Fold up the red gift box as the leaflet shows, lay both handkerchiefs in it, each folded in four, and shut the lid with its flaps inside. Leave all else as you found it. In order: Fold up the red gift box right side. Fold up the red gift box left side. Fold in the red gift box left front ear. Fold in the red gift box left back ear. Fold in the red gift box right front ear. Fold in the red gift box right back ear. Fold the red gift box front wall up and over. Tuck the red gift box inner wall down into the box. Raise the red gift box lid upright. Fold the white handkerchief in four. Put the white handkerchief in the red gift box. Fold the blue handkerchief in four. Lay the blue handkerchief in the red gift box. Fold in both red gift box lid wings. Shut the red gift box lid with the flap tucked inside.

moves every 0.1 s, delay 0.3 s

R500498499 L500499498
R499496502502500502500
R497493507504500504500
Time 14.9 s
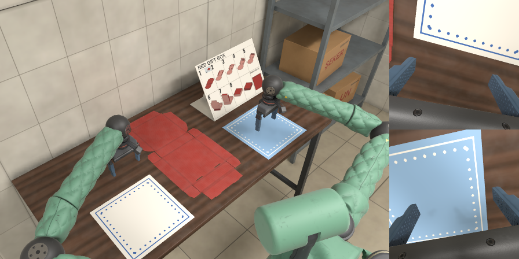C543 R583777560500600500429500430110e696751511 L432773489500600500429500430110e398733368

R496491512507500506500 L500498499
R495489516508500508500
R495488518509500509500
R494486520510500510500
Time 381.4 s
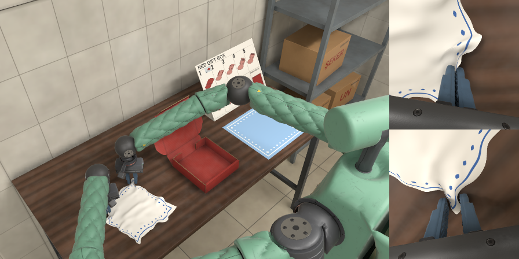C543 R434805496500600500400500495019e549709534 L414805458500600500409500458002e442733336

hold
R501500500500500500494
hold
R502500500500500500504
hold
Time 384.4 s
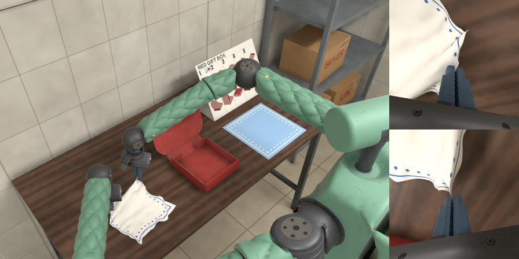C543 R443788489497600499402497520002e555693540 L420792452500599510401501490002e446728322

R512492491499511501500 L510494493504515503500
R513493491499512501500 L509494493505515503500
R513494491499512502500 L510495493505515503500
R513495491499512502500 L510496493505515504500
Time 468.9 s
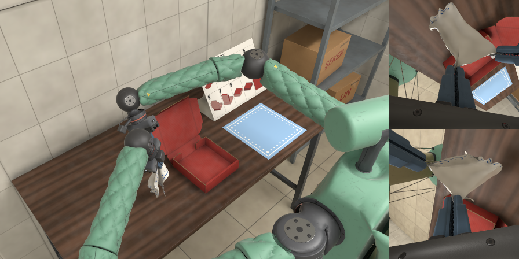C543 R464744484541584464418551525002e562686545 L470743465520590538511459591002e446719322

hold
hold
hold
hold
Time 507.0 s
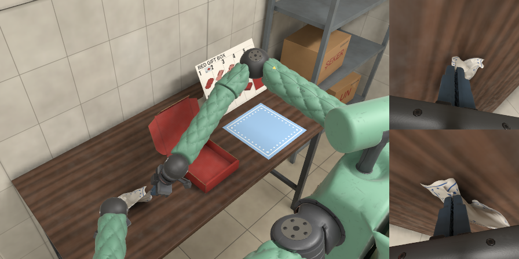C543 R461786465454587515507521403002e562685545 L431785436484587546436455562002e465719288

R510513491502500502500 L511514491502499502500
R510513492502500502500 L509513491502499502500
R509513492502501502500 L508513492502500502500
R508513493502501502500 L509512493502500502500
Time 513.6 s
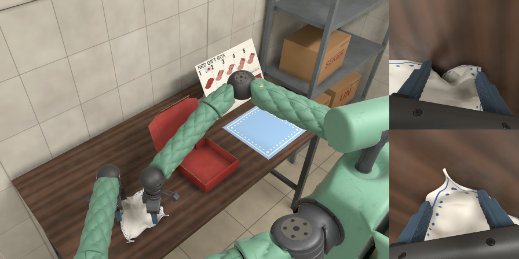C543 R464803453500600500495500400069e550704535 L425803455500600500473500596066e443730331

hold
L501498500500500501503
hold
hold
hold
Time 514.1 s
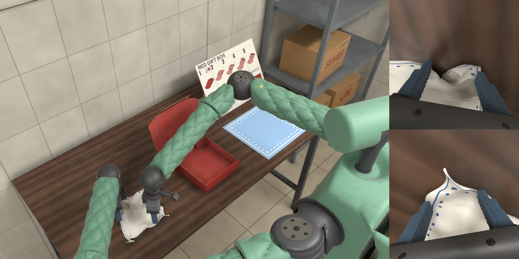C543 R463803454500600500495500400068e550704535 L425803455500600500473500596066e443730331

L501498500500500500497
L502498500
L502497500
hold
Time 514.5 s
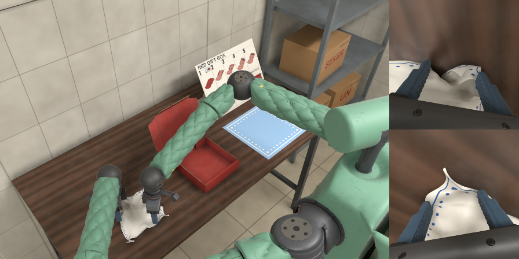C543 R464803453500600500495500400068e550704535 L425803455500600500473500596069e443730331

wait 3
L501498500500499500503
hold
L502498500500500500500
L502498500500501500497
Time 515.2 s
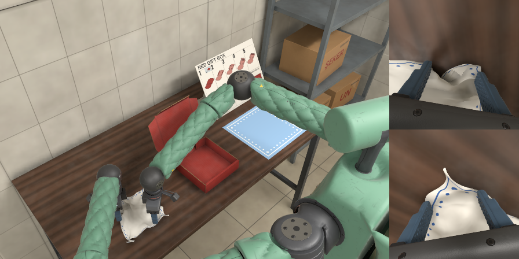C543 R464803454500600500495500400068e550704535 L425802455500600500473500596066e443730331

hold
R502499499 L501500500
R502504500 L501504500
R501507500 L501507500
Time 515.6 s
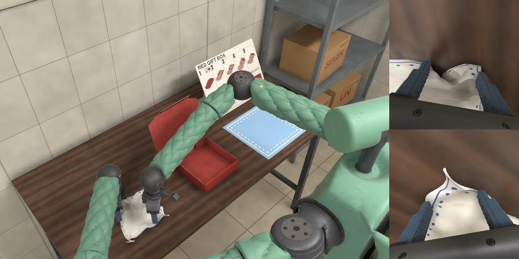C543 R463803453500600500495500400068e550704535 L425802455500600500473500596069e443730331

R501507500 L501507500
R501504500 L501504500500500500503
R502504500 L500502500
R503504500500499500503 L498502500500500500505
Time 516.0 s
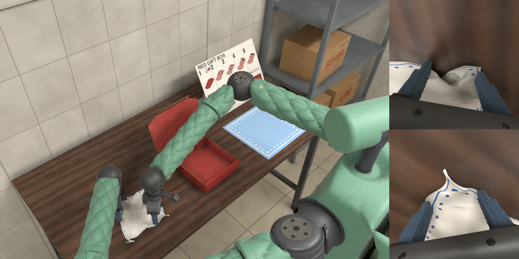C543 R464805453500600500495500400068e550705535 L425804455500600500473500596066e443731332

R504504500 L497502500
R504504500500499500500 L497502500
R504504501500499500500 L497502500
R505504501 L497502500
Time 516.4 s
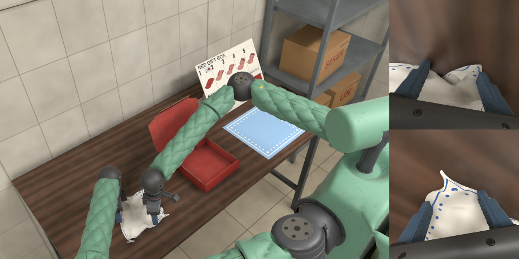C543 R464805453500600500495500400068e550705535 L425805456500600500473500596070e443731332

R505504501500499499500 L496502499
R505505500500498499503 L497502499500500501503
L497502500
R505504500500499500500 L497502500500500501505
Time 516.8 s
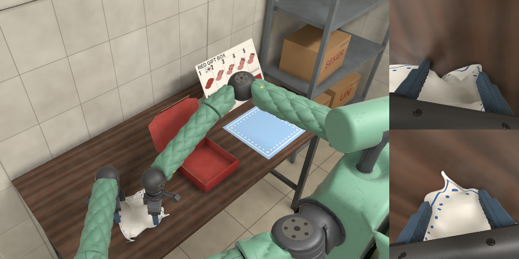C543 R464805454499600500497500400071e550705535 L423805456500600500473500596071e443732332

R505504501500499500500 L497502500
R505505501500499500503 L497502499500501500500
R505505500500499499500 L497502500
R505505500500499499500 L496502500
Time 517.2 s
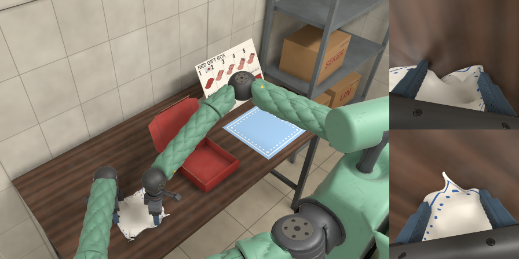C543 R465805454499600500498500400074e551705536 L422805456500600500473500596075e443732332

R505505500 L496502500
R505504500500499500500 L496502499500500501503
R506504501 L497502499
R506505501500499499504 L497502500500500501505
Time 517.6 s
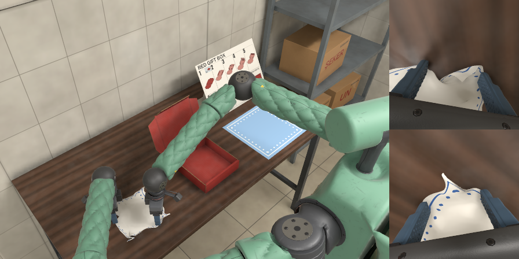C543 R466805454500600500500500400077e551705536 L420805455501600500474500597076e443732332

R505505501500499499500 L497502500
R504504500500499500503 L497502500
R505505501500499500500 L497502500
R505505501 L496502500
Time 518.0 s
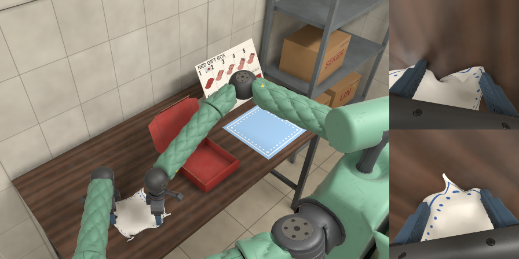C543 R467805454499600500501500400079e551705537 L419805455500600500474500597080e443732333

R505505501500499499500 L496502500
R505505501 L497502500500500501503
R505505501500499499500 L497502500
R505505501500499500504 L496502500500501501504
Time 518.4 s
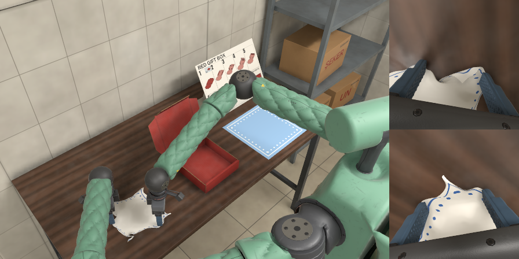C543 R467805454499600500502500400082e552705537 L417805455500600500474500597080e443732333

R506505501500499500500 L496502499
R506505501500499499505 L497502499
R505505500500499499500 L497502500
R505505500 L496502500
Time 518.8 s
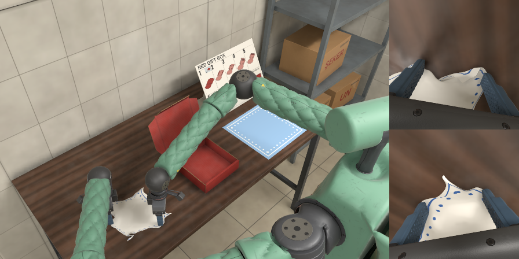C543 R468805454499600500504500400082e552705538 L416805455500600500474500597085e443732333

L496502500
R505505500500499499500 L497502500500500501503
L499502500500500501503
L500502499500500500503
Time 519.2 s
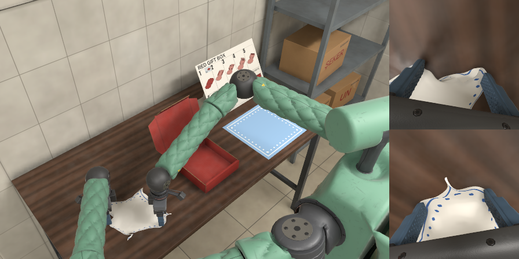C543 R469805454499600500505500400086e552705538 L415805455500600500475500597085e443732333

L500502499e499501505
Le499499504
L500502500500500501497
hold
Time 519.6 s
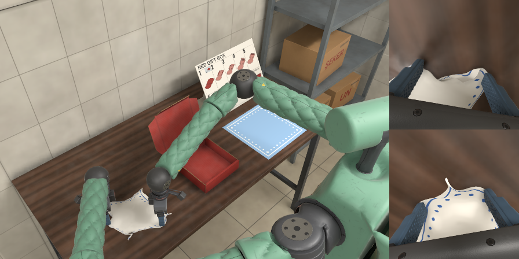C543 R469805454500600500505500400086e552705538 L414805455500600500475500597088e443732334

hold
hold
hold
R504505500500500500503 L500502500500500501504
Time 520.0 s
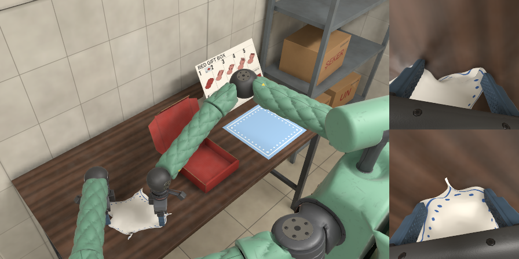C543 R469805454500600500505500400086e552704538 L414805455500600500475500597085e443731334

L499502500
R505505501500499499503 L498502500500500500505
R505505501 L497502500
R505505501 L496502499500500501506
R505505501 L496502499
R506505501500499500503 L496502499500500501507
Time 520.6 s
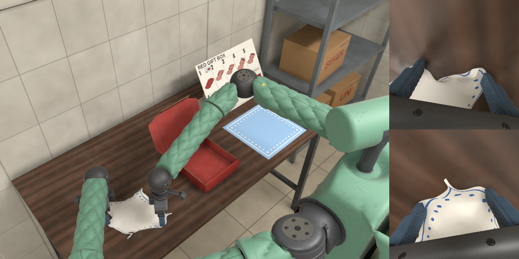C543 R469805454500600500506500400090e553704538 L413805455501600500475500597085e443731334

L497502500
R506505500 L497502500
R506505500500499499500 L496502500
R506505501500499499503 L496502499500500501503
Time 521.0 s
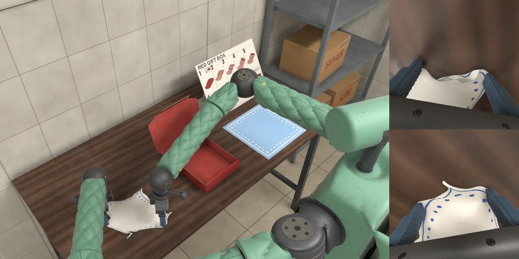C543 R470805455499600500507500400092e553704539 L412805455500600500475500597092e443731334

R506505501 L496502499
R506505501500499499500 L496502499
L495502499
R506505500500499499504 L495502499500501500503
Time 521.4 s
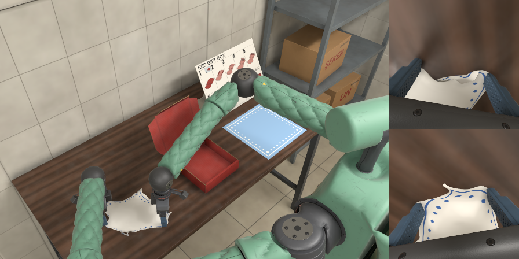C543 R471805455499600500508500400094e553704539 L410805455500600500475500597094e443731334

R506505500 L496502500
R506505500 L497502500500500501500
R506505501 L497502499
R506505501500499499503 L496502499
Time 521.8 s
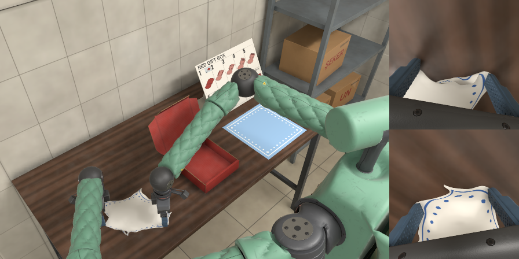C543 R471805455499600500509500400098e554704540 L409805455501600500476500597097e443731335

L496502499
R505505500 L496502499500500501503
R506505501 L496502499
R506505501500499500503 L496502499500500501505
